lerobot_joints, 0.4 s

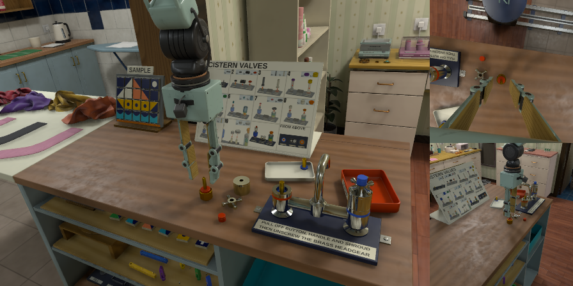R joints -5 43 112 0 25 5, 744 68 949, 0 0 -100, 0 100 0, 51. Torso joints 220. Camera 141 -331 1399, 77 45 -46, 46 -88 -10
{"j1.pos": -5.4, "j2.pos": 42.9, "j3.pos": 111.7, "j4.pos": 0.3, "j5.pos": 25.5, "j6.pos": 5.0, "grip.pos": 29, "t1.pos": 220.1}

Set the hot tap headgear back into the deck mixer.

{"j1.pos": -5.4, "j2.pos": 46.6, "j3.pos": 111.9, "j4.pos": 0.4, "j5.pos": 21.5, "j6.pos": 4.9, "grip.pos": 29, "t1.pos": 220.1}
